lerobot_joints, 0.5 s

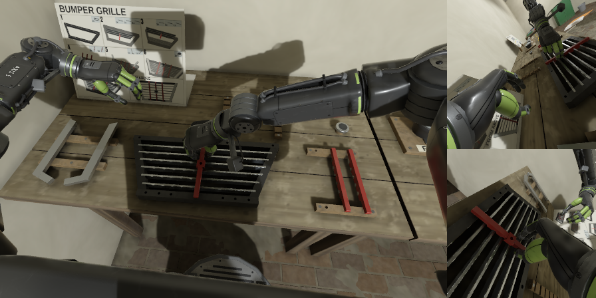R joints 95 12 -116 99 83 -26 -6, 416 105 45, 19 3 -98, -7 100 2, 11, tips 15 33 125, 23 59 125, 6 59 125, -10 43 56, -22 42 51. L joints 69 50 -64 45 -44 88 88, 547 339 118, 6 -42 -91, -15 89 -42, 39, tips 15 -20 124, 24 -74 125, 7 -74 125, -10 -40 66, -22 -39 59. Torso joints 447. Base. Head 6 55. Camera 96 10 544, 57 6 -82, 11 -99 0
{"right_j1.pos": 94.9, "right_j2.pos": 12.2, "right_j3.pos": -115.8, "right_j4.pos": 98.6, "right_j5.pos": 83.0, "right_j6.pos": -25.7, "right_j7.pos": -6.5, "right_grip.pos": 12, "right_thumb_x.pos": 15.0, "right_thumb_y.pos": 33.1, "right_thumb_z.pos": 124.5, "right_index_x.pos": 23.4, "right_index_y.pos": 59.4, "right_index_z.pos": 125.5, "right_middle_x.pos": 5.9, "right_middle_y.pos": 59.0, "right_middle_z.pos": 125.2, "right_ring_x.pos": -10.3, "right_ring_y.pos": 42.7, "right_ring_z.pos": 56.1, "right_little_x.pos": -22.1, "right_little_y.pos": 41.8, "right_little_z.pos": 51.1, "left_j1.pos": 68.6, "left_j2.pos": 50.4, "left_j3.pos": -63.6, "left_j4.pos": 44.6, "left_j5.pos": -44.3, "left_j6.pos": 87.8, "left_j7.pos": 87.9, "left_grip.pos": 41, "left_thumb_x.pos": 15.1, "left_thumb_y.pos": -19.9, "left_thumb_z.pos": 124.4, "left_index_x.pos": 23.9, "left_index_y.pos": -73.9, "left_index_z.pos": 125.3, "left_middle_x.pos": 6.6, "left_middle_y.pos": -73.8, "left_middle_z.pos": 125.2, "left_ring_x.pos": -10.1, "left_ring_y.pos": -40.0, "left_ring_z.pos": 66.3, "left_little_x.pos": -21.6, "left_little_y.pos": -38.7, "left_little_z.pos": 59.3, "t1.pos": 446.6, "forward.pos": 0.0, "left.pos": 0.0, "turn_left.pos": 0.0, "pan.pos": 6.1, "tilt.pos": 55.1}

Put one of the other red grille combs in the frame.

{"right_j1.pos": 94.9, "right_j2.pos": 12.2, "right_j3.pos": -115.7, "right_j4.pos": 98.6, "right_j5.pos": 83.1, "right_j6.pos": -25.7, "right_j7.pos": -6.5, "right_grip.pos": 28, "right_thumb_x.pos": 14.9, "right_thumb_y.pos": 26.3, "right_thumb_z.pos": 124.5, "right_index_x.pos": 23.4, "right_index_y.pos": 68.4, "right_index_z.pos": 125.5, "right_middle_x.pos": 5.9, "right_middle_y.pos": 68.0, "right_middle_z.pos": 125.2, "right_ring_x.pos": -10.3, "right_ring_y.pos": 41.4, "right_ring_z.pos": 60.6, "right_little_x.pos": -20.9, "right_little_y.pos": 39.3, "right_little_z.pos": 57.5, "left_j1.pos": 68.6, "left_j2.pos": 50.4, "left_j3.pos": -63.6, "left_j4.pos": 44.6, "left_j5.pos": -44.3, "left_j6.pos": 87.8, "left_j7.pos": 87.9, "left_grip.pos": 41, "left_thumb_x.pos": 15.2, "left_thumb_y.pos": -19.9, "left_thumb_z.pos": 124.4, "left_index_x.pos": 23.8, "left_index_y.pos": -73.7, "left_index_z.pos": 125.0, "left_middle_x.pos": 6.8, "left_middle_y.pos": -73.2, "left_middle_z.pos": 125.4, "left_ring_x.pos": -10.2, "left_ring_y.pos": -39.9, "left_ring_z.pos": 66.3, "left_little_x.pos": -21.3, "left_little_y.pos": -38.7, "left_little_z.pos": 59.2, "t1.pos": 446.6, "forward.pos": 0.0, "left.pos": -0.1, "turn_left.pos": 0.0, "pan.pos": 6.1, "tilt.pos": 55.1}
